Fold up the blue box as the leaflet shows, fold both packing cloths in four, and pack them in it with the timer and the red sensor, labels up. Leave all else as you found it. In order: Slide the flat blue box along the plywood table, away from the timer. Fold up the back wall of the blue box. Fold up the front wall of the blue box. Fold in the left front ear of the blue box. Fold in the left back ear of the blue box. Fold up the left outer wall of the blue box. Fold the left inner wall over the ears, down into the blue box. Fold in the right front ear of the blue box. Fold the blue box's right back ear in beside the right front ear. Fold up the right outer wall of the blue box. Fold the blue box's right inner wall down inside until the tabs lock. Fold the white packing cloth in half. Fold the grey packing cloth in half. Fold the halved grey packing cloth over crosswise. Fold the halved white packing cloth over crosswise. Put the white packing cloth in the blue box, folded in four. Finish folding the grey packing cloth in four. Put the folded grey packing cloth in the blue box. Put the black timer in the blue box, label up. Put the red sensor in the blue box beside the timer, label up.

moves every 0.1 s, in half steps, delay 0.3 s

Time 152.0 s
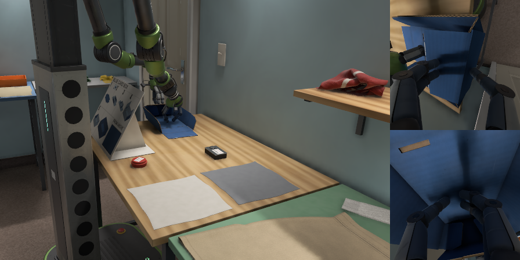C519 R467636680481593532404489473017t500482646i512517647m488517646e452534587 L448620703521585452466552578058t500538646i512463646m488463646e395545647

L504510498511500506500i500501500
L504510498517500508500t500496499i500503499m500503500
L504512498518500506500t500492499i500506499m500506500
L502514497520500507500t500488498i500511499m500510499
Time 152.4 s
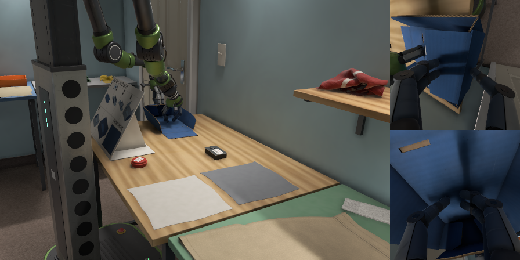C519 R467636680481593532404489473018t500482646i512517647m488517646e452534587 L448620703520587454465550579057t500537646i512463647m488464646e395545646

Ri500506502 L502516497518500509500t500490498m500511499
Rt500483504 L502520497520498510500t500493499i500513499m500512499
L504518498518500509500t500507501i500503500m500502500
Ri500505501 L502516497t500509502
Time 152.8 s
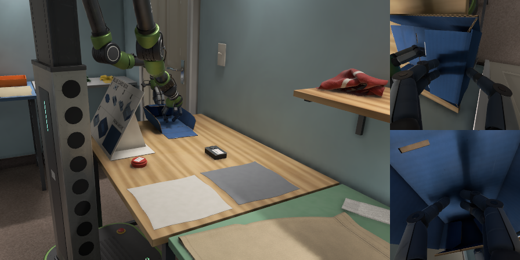C519 R467636680481593532404490473019t500482646i512518647m488517646e452534587 L448621703516592464463539584045t500528644i512465646m488466646e394546643

L502514497508500503500t500509502i500502500m500501501
Ri500504501 Lt500503501i500502501
Lt500499500
Rt500484504i500502501
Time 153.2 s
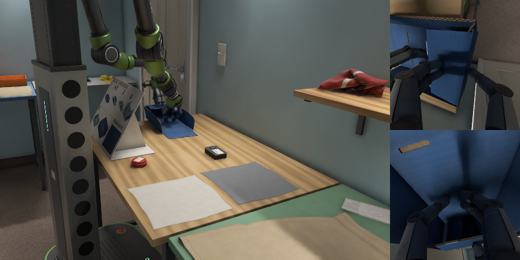C519 R467636680481593532404490473019t500482646i512519647m488517646e452534587 L449621703514594470462533586052t500535646i512466646m488467646e393546641

hold
Ri500501501 L500516500500500503500t500498499
L500516503499498502500t500493499i500505500m500504500
Ri500500501 L498514506497498500500t500488498i500509499m500509499
L497512508496498499500t500483495i500515497m500515497
Rt500485503i500499500 Lt500487497m500515498
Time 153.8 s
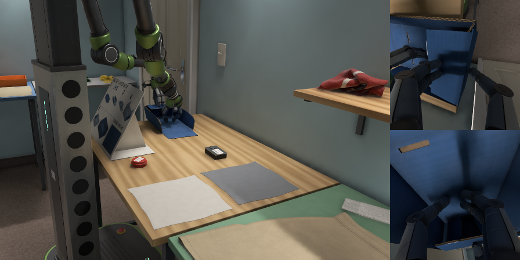C519 R467636680481593532404490473019t500482646i512519647m488517646e452534587 L448621703514594470462534586050t500534645i512466646m488467646e393546641

Lt500495499i500510499m500510499
Lt500501501i500506500m500506500
Ri500498500
Lt500502501i500505500
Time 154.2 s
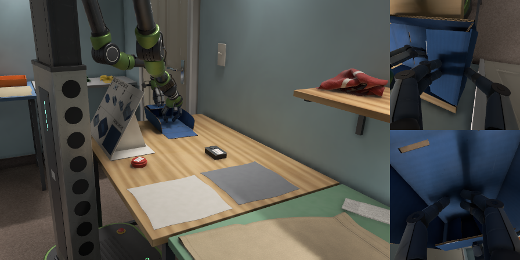C519 R467636680481593532404489473019t500481646i512519647m488517646e452534587 L448622704515593467462537585040t500525644i512468646m488468646e394546642

Ri500497500 Lm500505500
R503522487t500486504 L500512503t500503500i500504500
R501504488t500487504 Lt500503500i500503500m500504500
R501484488500498500500i500497500 Lt500504500i500502500m500503500
R501464486506494499500t500488503 L500510500502500501500t500503501i500504501
R501448486512488497500t500493501i500500499 Lm500506500
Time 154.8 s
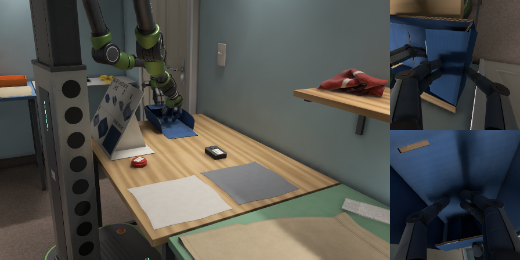C519 R466636680481593532404489473020t500481646i512518647m488517646e452534586 L448622704515593467462537585044t500528645i512467646m488467646e394546643

R496438482515486497500t500507498i500501500 Li500507500m500507500
R492440474516486495500t500512497i500501500 Li500508500m500508500
R490442467518486493500t500511497 Li500508500m500509500
R488446466518486493500 Li500508500
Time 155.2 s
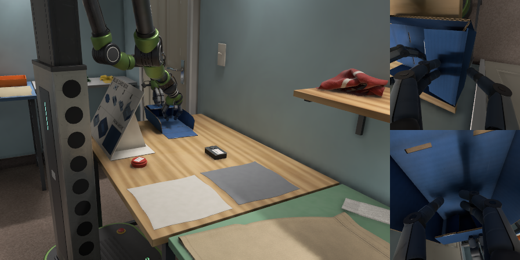C519 R467630678480592534405491469030t500470649i512516647m488517646e450541574 L448622705515593466463538585049t500532646i512465647m488465647e394546643

R492462474 Li500508500m500509500
R495480486 Li500509500m500509499
R498494496503498500500 Li500509499m500509499
Li500509499m500509499
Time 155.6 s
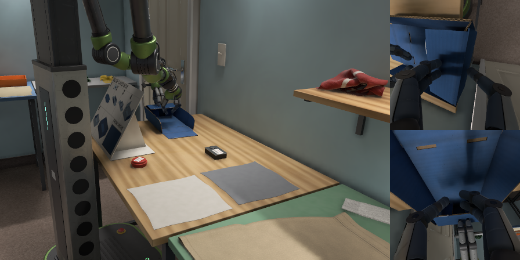C519 R465620673481589541408498461018t500481646i512516647m488517646e449546560 L448622704515593466463537585048t500532646i512467647m488467647e394546643

Lm500510499
R500500500 Li500510499m500510498
Rt500496501i500505501m500504501
Rt500474504i500526504m500526504 Lm500511498
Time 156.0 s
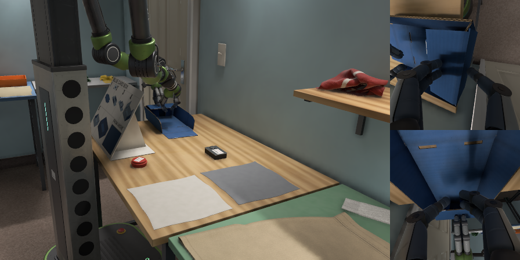C519 R465618672481588543409500459018t500482646i512516647m488517646e449546559 L448622704515593466463538585047t500532646i512468647m488467647e394546643

Rt500448500i500556499m500547502
Rt500430484i500573484m500572485 Li500510499m500511498
Rt500446481i500553483m500553484 Li500511498
Rt500466481i500534481m500536482
Rt500484489m500518488 Lm500511498
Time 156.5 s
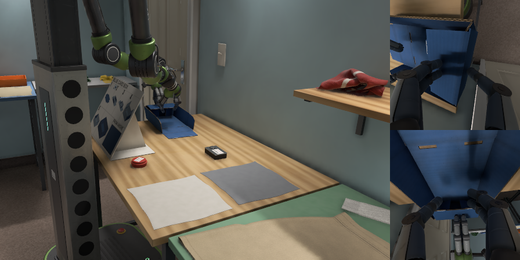C519 R465618672481588543409500459092t500444649i512555651m488551651e449546559 L448622704515593466463538585046t500532646i512468647m488468647e394546643

Rt500493494m500510492 Lm500511498
hold
R503502502498500503500
R510506507494500511500
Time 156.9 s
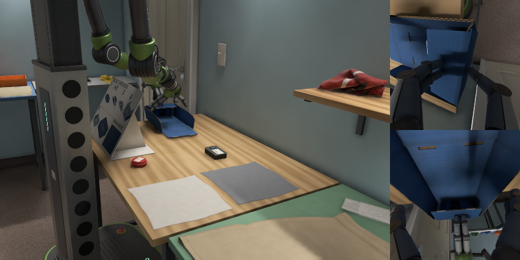C519 R465618672481588543409500459126t500398628i512601630m488600631e449546559 L448621704515593466463538585045t500532646i512469646m488469646e394546643

R511510511493500515500 Lm500510499
R508514509492500517500
R505520504493500515500 Li500509500
R502528501495500514500
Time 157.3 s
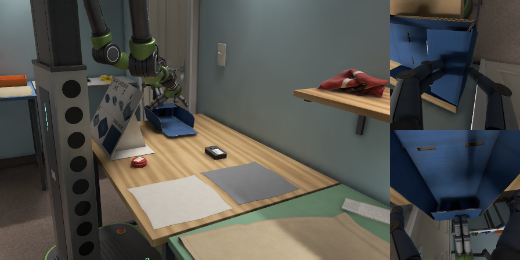C519 R465619673478588541409496459126t500399628i512602629m488600630e450546561 L448621704515593466463538585045t500532646i512470646m488470646e394546643

R497526498495500509500
R488516496498500506500 Lm500510499
R482506491
R476502489t500498498
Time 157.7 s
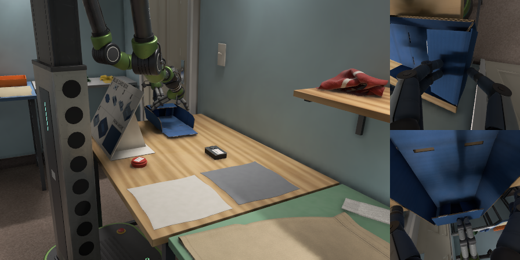C519 R466623673470587538410486460126t500399628i512602629m488600630e451544565 L448621704515593466463538585045t500532646i512469647m488469646e394546643

R477504490500500497500t500498498
R485510493503500492500
R490514497504500488500 Li500506500
R492516497507500485500t500498499 Lm500507499
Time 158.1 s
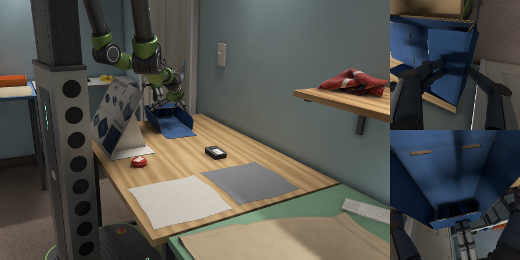C519 R464624672469587538410485460126t500398627i512602629m488600630e450545564 L448621704515593466463538585043t500532646i512472646m488471646e394546643

R494518498507500485500 Li500505500
R495518496507500485500 Li500504500m500506499
R498514499507500488500t500505504i500498501m500498501 Lm500505499
R504510501t500508507i500494505m500496503 Lt500500499i500503500
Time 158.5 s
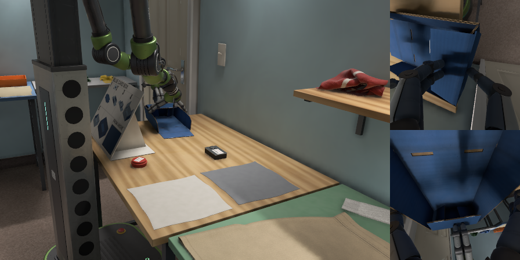C519 R463626672475588540409493460126t500394625i512602629m488600630e449545562 L448621705515593466463537585042t500532646i512472646m488472646e394546643

R510508503t500507506 Li500501500m500503500
R512508501i500494505 Li500499500m500501500
R509508502t500502502i500493506 Lt500498500i500497500m500499500
R507508500t500504503i500495504m500499501 Li500496500m500498500
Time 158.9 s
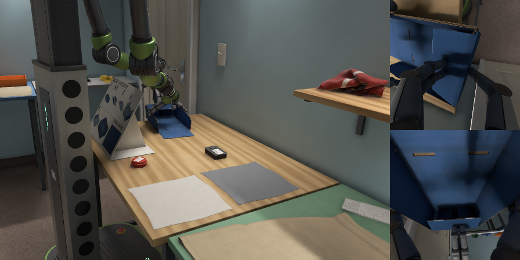C519 R463627672480588543409499460126t500397627i512603628m488597632e449546562 L448623705515593467462537585041t500533645i512475646m488475646e394546642

Li500496500m500497501
Rt500503502 Lm500497501
Ri500494505m500498501 Lt500498500m500496501
Rt500501501 Lt500497500m500497501
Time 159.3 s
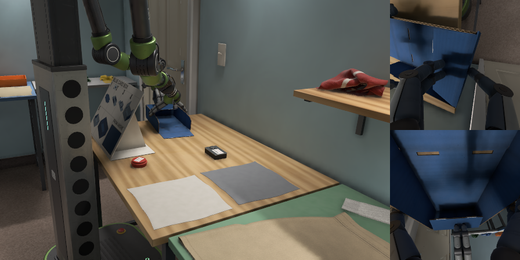C519 R464627673480588542409498459126t500400629i512603628m488597632e449545563 L448623705515593467462536585043t500533645i512472646m488474646e394546642

Lm500497501
hold
L500504497502500501500
L501504496505502504500
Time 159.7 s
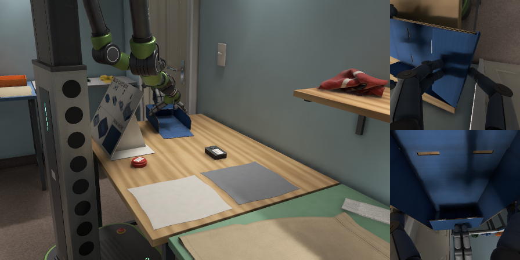C519 R464627673480588542409498459126t500400629i512604627m488597632e449545563 L448623705515593467462536585045t500532645i512470646m488470647e394546642

L501506496511504506500t500498500m500501500
Ri500493505 L504508495517506508500
L502510497520508507500t500499500
L502512497520508507500t500496499i500503500m500504499
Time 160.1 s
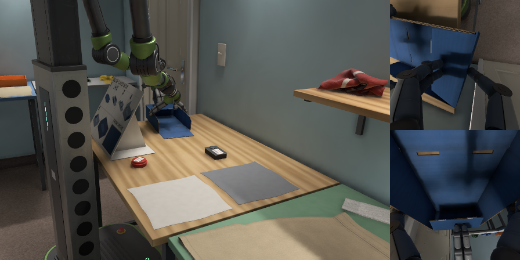C519 R464627673480588542409498459126t500400629i512604627m488597632e449545563 L448623705514594469462534586045t500532645i512470646m488469647e393546642

Ri500495504 L501512498520508507500t500494499i500504500m500505499
L501514498520506507500
L501514498518506506500i500504499m500504499
L500518500515504507500t500496499i500505499m500504499
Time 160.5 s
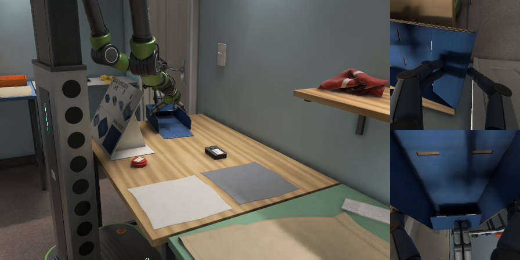C519 R464627673479588542409498459126t500399629i512602629m488596633e449545563 L448624705509597479465523591043t500530645i512471646m488470646e393547639

L499520502512502504500
L499520504509500505500t500496500m500503500
L499520504508500503500
Rt500501501m500498501 L498518506508500503500t500497500i500503500m500502500
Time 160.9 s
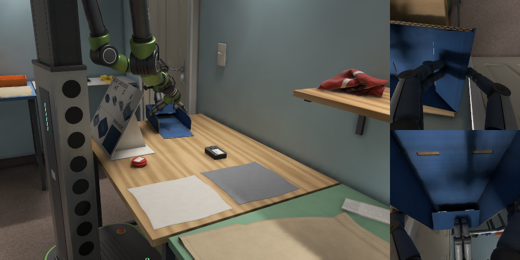C519 R464627673479588542409498459126t500399629i512603628m488596633e449545563 L448627705504599488467513594037t500527644i512473646m488473646e392547637

L498516506509500502500t500497499i500503500m500503500
L498512506i500503500
Rm500499501 L496510505506500502500t500498500m500503500
Lt500498500
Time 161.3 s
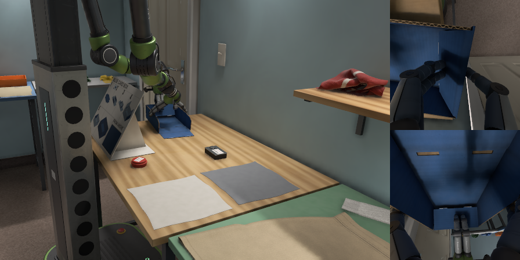C519 R464627673479588542409498459126t500399628i512603628m488596633e449545563 L448630706502600493467507594031t500524644i512476645m488475645e393547637

Li500502500m500503500
Lt500498500i500503500
Lm500503500
Lm500503500
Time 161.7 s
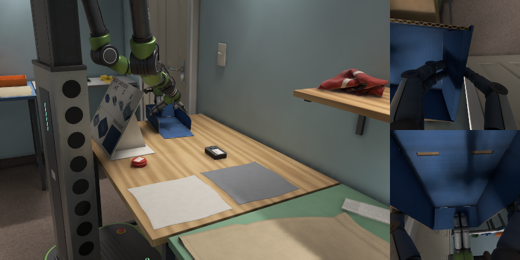C519 R464627673479588542409498459126t500399628i512603628m488596633e449545563 L448631707502600496467505594027t500522644i512477645m488477645e393547637

Lt500497500i500504500m500504500
L500502500t500496499m500504499
Lt500495499i500505499m500505499
Lt500494499i500506499m500506499
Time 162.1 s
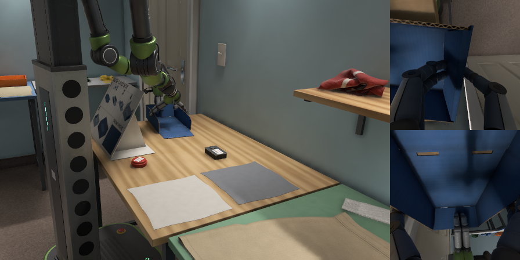C519 R464627673479588542409498459126t500399628i512603628m488596633e449545563 L448631707501600496467504594024t500520644i512479646m488479646e393547637

Li500506499m500506499
L500500500t500493498i500506499m500507499
Lt500492497i500507498m500507498
L500502500t500490497i500508498m500508498
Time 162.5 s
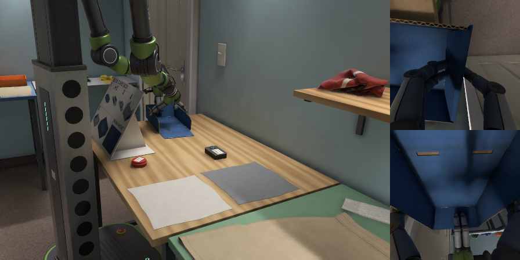C519 R464627673479588542409498459126t500399628i512603628m488596633e449545563 L448631707501600496467504594020t500518644i512481646m488481646e393547637

Rm500498502 Lt500490496i500509497m500509497
L499504502502500501500t500489496m500510497
Lt500489496i500510497
L498504503
L498504503503500500500t500487495i500512496m500512496
L498504506
L497504508t500486495i500513496m500513496
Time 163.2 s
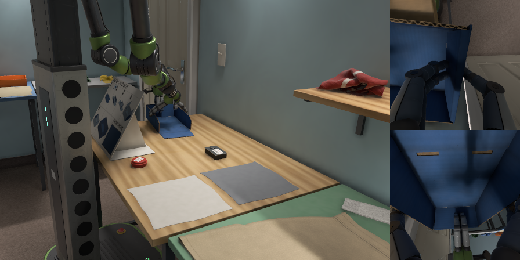C519 R464627673479588542409498459126t500399628i512603628m488596633e449545563 L448631707501600496467504594018t500517644i512482646m488482646e393547637

Lt500486494i500514495m500514495
hold
Rm500499501 Lt500486494i500516495m500516495
Lt500485493i500516494m500516494
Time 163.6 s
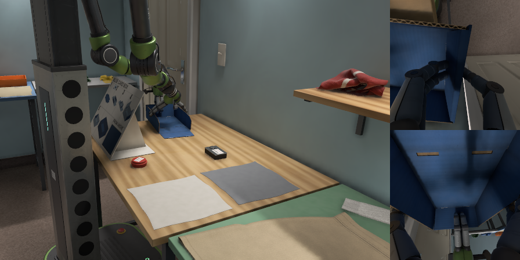C519 R464627673479588542409498459126t500399628i512602628m488596633e449545563 L447631708501600497467504594017t500515643i512481646m488481646e393547637

hold
Lt500484493i500518494m500518494
Lt500483492i500518493
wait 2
L496502505496500499500
L498500506490500497500
L498498506486500495500
L498498506485500493500
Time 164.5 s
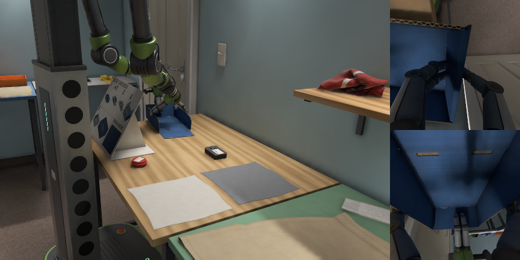C519 R464627673479588542409498459126t500399628i512602628m488596633e449545563 L447631708502600496467504594016t500515643i512482646m488482646e393547638

L496496505485500493500m500519493
L498494503485500496500
L498494503490500497500
hold
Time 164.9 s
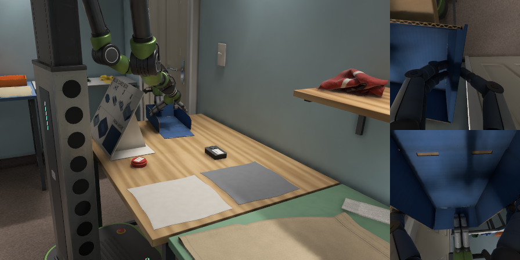C519 R464627673479588542409498459126t500399628i512602628m488596633e449545563 L447631709505599487467514593016t500514643i512482646m488482646e394547640

hold
hold
hold
L500498500504500501500
